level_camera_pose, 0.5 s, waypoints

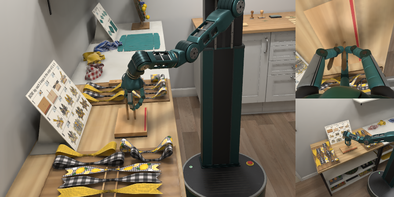R -108 682 1381, 0 100 1, 70 1 -71, 4, tips 0 -11 152, 8 5 152, -9 5 152. Base. Camera 1633, -3 42 90, 100 7 0
R473671595500600501570501429004t500500500i500500500m500500500 B500500500

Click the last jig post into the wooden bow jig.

R473673595500600501570501429000t500513493i486489490m514489490
